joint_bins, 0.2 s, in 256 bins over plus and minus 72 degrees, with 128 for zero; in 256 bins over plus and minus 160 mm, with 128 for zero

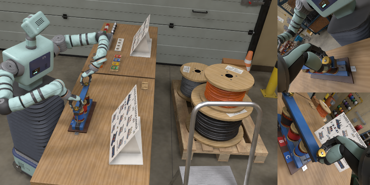R joints 69 61 -42 106 -122 81 165, 534 -148 997, 0 0 -100, 66 75 1, 22, tips 12 22 104, 20 57 105, 5 57 105. L joints 97 62 -78 104 156 -81 -45, 421 95 997, 0 0 -100, 54 84 0, 22, tips 14 -22 104, 20 -57 105, 5 -56 105. Torso joints 214. Base. Camera 1469 -1170 2085, -37 73 -58, 87 49 6

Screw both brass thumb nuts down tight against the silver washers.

128 128 128 126 132 128 121 28 127 115 132 129 134 130 128 134 130 128 130 128 130 125 132 131 28 128 140 132 130 121 129 128 121 130 128 128 128 128
